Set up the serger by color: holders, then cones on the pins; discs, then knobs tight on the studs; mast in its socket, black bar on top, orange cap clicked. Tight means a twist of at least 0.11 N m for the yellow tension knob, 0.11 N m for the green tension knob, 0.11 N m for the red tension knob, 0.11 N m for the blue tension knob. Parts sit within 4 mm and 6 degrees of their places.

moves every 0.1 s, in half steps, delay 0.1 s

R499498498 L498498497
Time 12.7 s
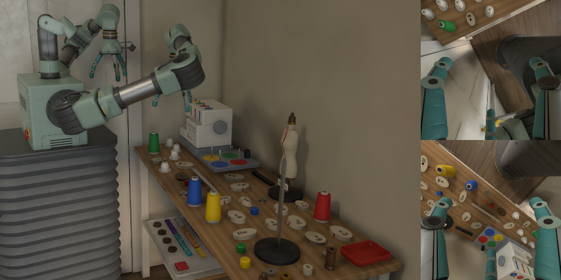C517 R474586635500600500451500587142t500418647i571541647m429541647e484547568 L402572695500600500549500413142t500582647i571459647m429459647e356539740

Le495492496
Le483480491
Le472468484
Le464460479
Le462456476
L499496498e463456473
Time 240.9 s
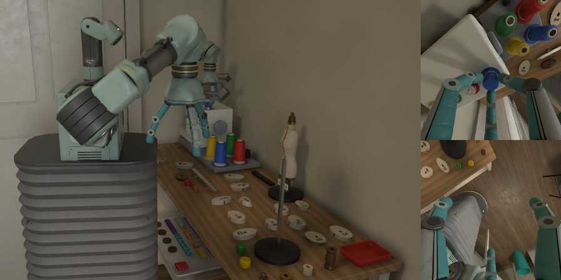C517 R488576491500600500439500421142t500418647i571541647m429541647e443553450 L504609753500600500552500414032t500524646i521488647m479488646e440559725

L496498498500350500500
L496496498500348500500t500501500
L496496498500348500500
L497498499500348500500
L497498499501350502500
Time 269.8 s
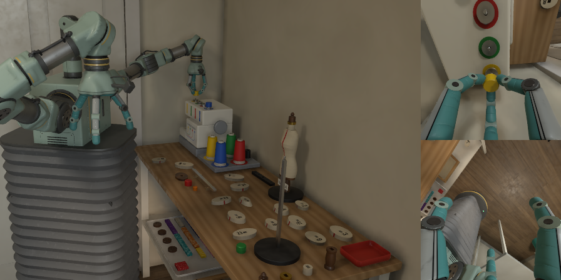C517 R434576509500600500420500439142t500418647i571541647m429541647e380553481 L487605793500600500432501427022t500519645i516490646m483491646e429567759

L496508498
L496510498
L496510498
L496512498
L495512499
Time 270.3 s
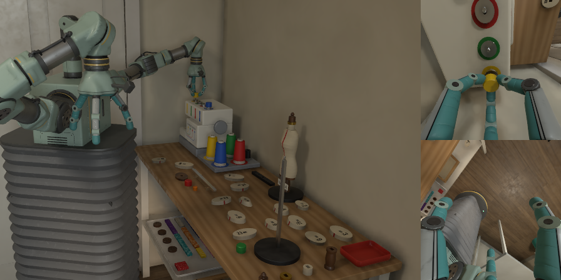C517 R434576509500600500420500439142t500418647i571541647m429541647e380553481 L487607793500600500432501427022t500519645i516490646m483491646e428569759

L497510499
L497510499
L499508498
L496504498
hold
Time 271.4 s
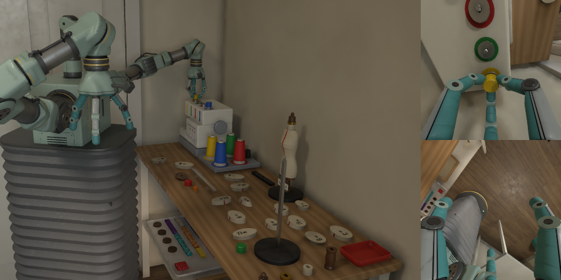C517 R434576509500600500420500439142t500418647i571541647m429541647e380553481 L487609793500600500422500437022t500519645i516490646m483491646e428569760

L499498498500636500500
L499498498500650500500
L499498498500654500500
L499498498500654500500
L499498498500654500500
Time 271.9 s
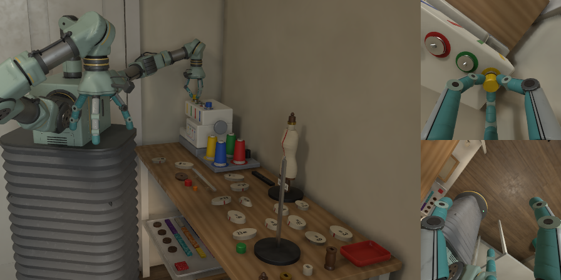C517 R434576509500600500420500439142t500418647i571541647m429541647e380553481 L487609793500600500403500526022t500519645i516490646m483491646e428568759

L499498498499654498500
L499498498499654498500
L499498498499646498500
L499498498500610500500
hold
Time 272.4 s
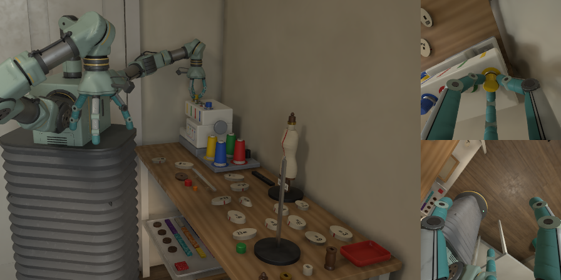C517 R434576509500600500420500439142t500418647i571541647m429541647e380553481 L487609793500600500467500594022t500519645i516490646m484491646e428568759

hold
hold
hold
hold
L499496498499498498500t500491496i486508493m515506493
L499494498499494498500t500497499i495503498m505502498
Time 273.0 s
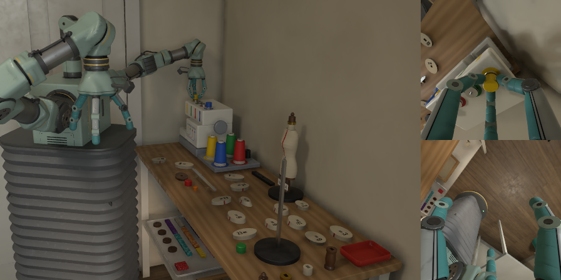C517 R434576509500600500420500439142t500418647i571541647m429541647e380552481 L487609793499600500479500598022t500519645i517490646m484491646e428567759

L499494498499484498500t500501500i500499500m499500500
L499494498500468500500t500502500i501499500m498499500e501492497
L498496497500436500500t500503500i502498500m497499500
L496496498500402500500
L496496498500376500500
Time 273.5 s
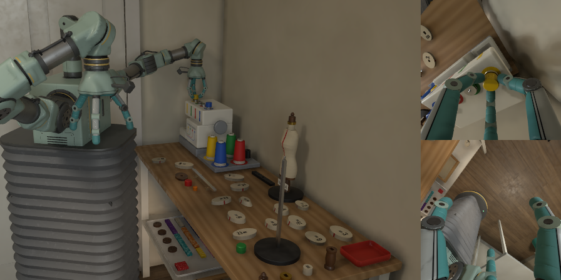C517 R434576509500600500420500439142t500418647i571541647m429541647e380552481 L487609793500600500461500592029t500523646i520489647m482489646e428567759

L495496499500364500500t500500499
L495496499500362500500
L496498498500360500500t500499500i501499500m498499500
L497498499501360502500t500500501
L497496499501360502500t500501501i502499500m498499500
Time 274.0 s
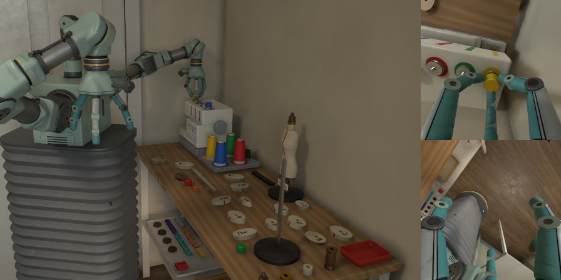C517 R434576509500600500420500439142t500418647i571541647m429541647e380553481 L487609793500600500404500527031t500523645i520488647m480489646e427569760

L497496499500360500500m499499500
L497496499500360500500
L496496498500360500500t500501501
L496496498500366500500
L498496497500400500500
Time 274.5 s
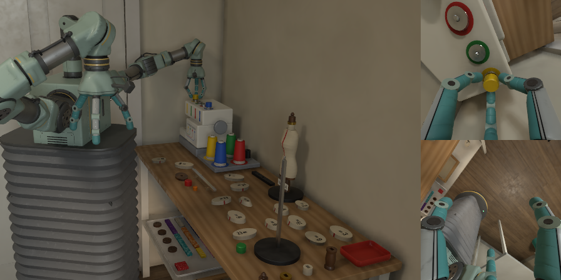C517 R434576509500600500420500439142t500418647i571541647m429541647e380553481 L487609793500600500421500439034t500525647i522487647m478488646e428570760

L497498499
L497498499500476500500
hold
hold
hold
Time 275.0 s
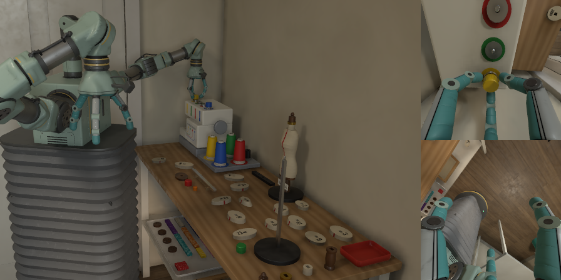C517 R434576509500600500420500439142t500418647i571541647m429541647e380553481 L487609793500600500446500416034t500525647i522487647m478488646e428570760

L497498499500502500500t500495500i496502500m503502500
L499500498500504500500t500494500i495503500m504502500
L499500498500510500500t500494500m504502500
L498498497500518500500i495503500m504502500
L497498499500536500500t500498499i499501499m501501499
L497498499500558500500t500493497i492505496m508505496
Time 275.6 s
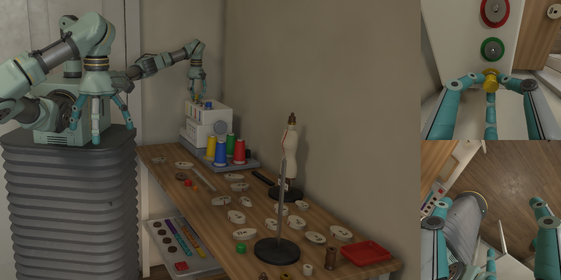C517 R434576509500600500420500439142t500418647i571541647m429541647e380553481 L487609793500600500441500419026t500520647i518489647m481489647e428570760

L497498499500590500500t500487494i485509492m516509492
L497498499500620500500t500484492i481512489m520510489e496490498
L497496499499642498500
L497496499499652498500i483511490
L497496499499656498500m519509490
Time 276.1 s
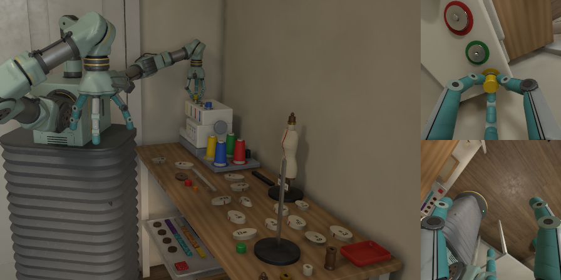C517 R434576509500600500420500439142t500418647i571541647m429541647e380552481 L487610793500600500404500473023t500519646i516490646m482490646e428569760

L499496498501656497500
L499496498502656499500
L499496498502656499500
L499496498500658500500
L499496498500650500500
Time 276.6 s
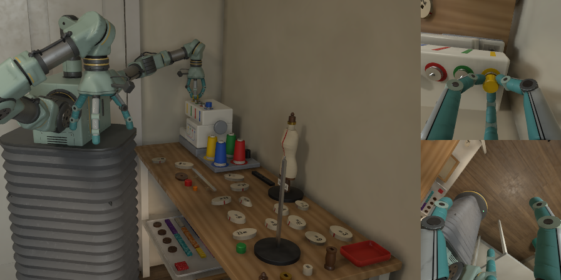C517 R434576509500600500420500439142t500418647i571541647m429541647e380552481 L487610793500600500427500569023t500519646i516490646m482490646e427568760

L499496498500612500500
hold
hold
L499496498499508498500
hold
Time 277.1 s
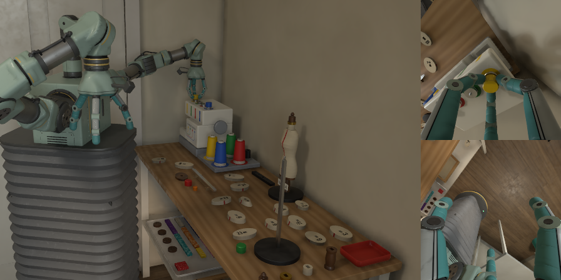C517 R434576509500600500420500439142t500418647i571541647m429541647e380552481 L487610793500600501478499598023t500519646i516490646m482490646e427568760

hold
Li483512489m519509490
Lt500489495i487509493m515507493
L500494496500498500500t500496498i495503498m505502498
L500490496500494500500t500501500i500499500m499500500
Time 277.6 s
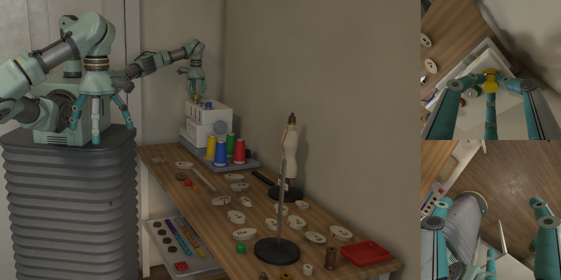C517 R434576509500600500420500439142t500418647i571541647m429541647e380552481 L487610793500600500479500598023t500519646i517490646m482490646e427568760

L498490497500484500500t500502500i501499500m498499500
L499492498500468500500t500503500i502498500m497498500
L498494497500436500500i502498500m497498500
L496496498500402500500t500502499i502498499m499499500
L496496498500376500500e502498499
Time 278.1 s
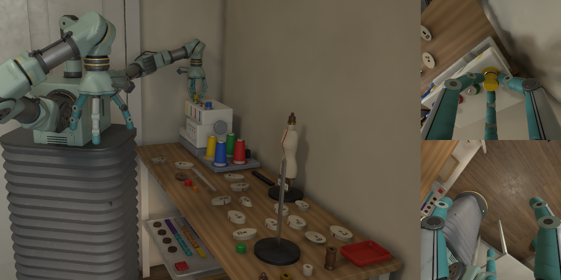C517 R434576509500600500420500439142t500418647i571541647m429541647e380552481 L487609793500600500460500592031t500523647i520488647m479488646e428568760

L497496499500364500500t500501500
L497496499500362500500i501500500
L497496499500360500500m499500500
L497498499500360500500t500501500m499499500
L497498499500360500500
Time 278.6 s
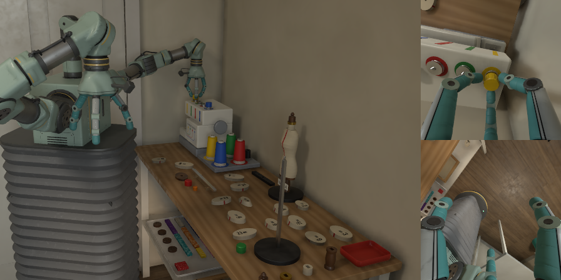C517 R434576509500600500420500439142t500418647i571541647m429541647e380553481 L487609793500600500404500527033t500525646i521488646m479488646e428568760

L497498499500360500500
L496496498500360500500
L496496498500360500500
L496496498500366500500
L496496498500400500500
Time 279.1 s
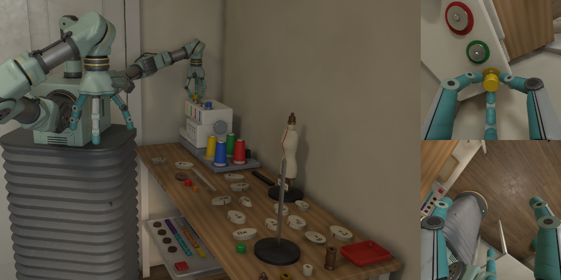C517 R434576509500600500420500439142t500418647i571541647m429541647e380553481 L487609793500600500421500439034t500525646i521488646m478487646e428570760

hold
L497498499500476500500
hold
hold
L499496498
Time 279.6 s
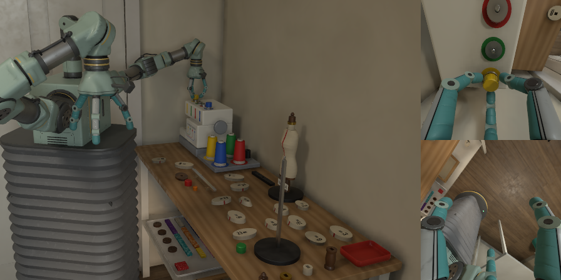C517 R434576509500600500420500439142t500418647i571541647m429541647e380553481 L487609793500600500446500416034t500525646i521488646m478487646e428570760

Lt500496500i498501500m503502500
L499498498500502500500i497502500
L497500499500504500500t500496500m503502500
L497502499500510500500t500496500i497502500m503502500
L496500498500518500500t500496500i497502500m504502500
L496500498500536500500t500501500i497502500m499499500
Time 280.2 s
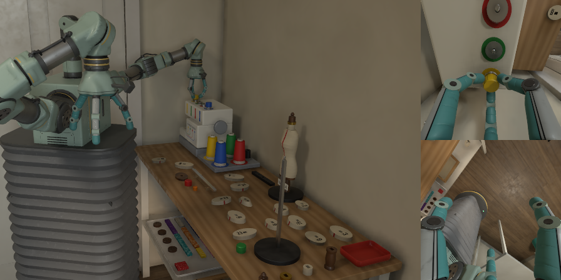C517 R434576509500600500420500439142t500418647i571541647m429541647e380553481 L487609793500600500444500417026t500521647i518490646m481489646e428570760

L497498499500558500500t500499500i499500500m501501500
L497498499500590500500t500493497i493505496m509505496
L497498499500620500500t500488495i487508493m516509493
L497498499500642500500m514507493
L499496498499652498500
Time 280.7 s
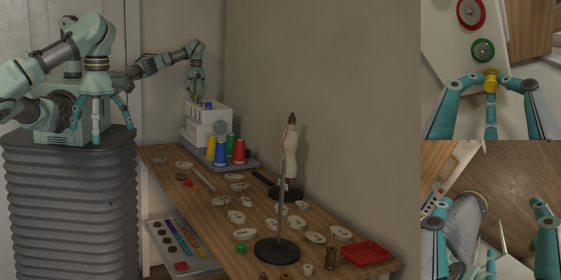C517 R434576509500600500420500439142t500418647i571541647m429541647e380553481 L487610793500600500411500454023t500519646i517490646m482490646e428570760

L499496498499656498500t500488495i486508493m514508493e501486497
L499496498499656498500t500487494i484509492m516509492
L499496498502658499500t500485493i483510490m518509490
L499496498502656499500
L499496498500658500500
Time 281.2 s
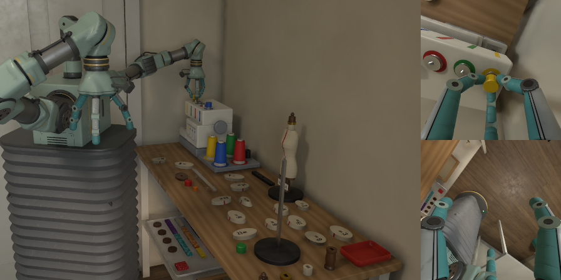C517 R434576509500600500420500439142t500418647i571541647m429541647e380553481 L487610793500600500415500553023t500519646i517491646m483491646e427568760

L499496498500650500500m517509491
L499496498500612500500
hold
hold
L498496497499508498500
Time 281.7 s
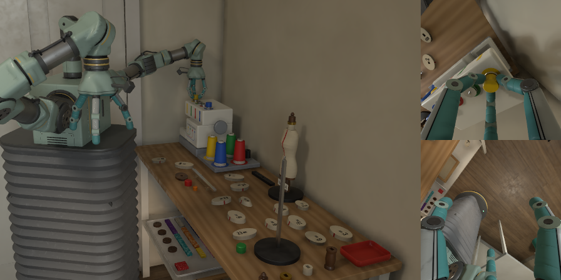C517 R434576509500600500420500439142t500418647i571541647m429541647e380553481 L487610793500600501477499597023t500519646i517491646m483490646e427567760

hold
hold
L501492497500498500500t500489495i486507493m513507494
L501490497500494500500t500496498i495502498m504503498
L501490497500484500500t500501500i501500500m499500500
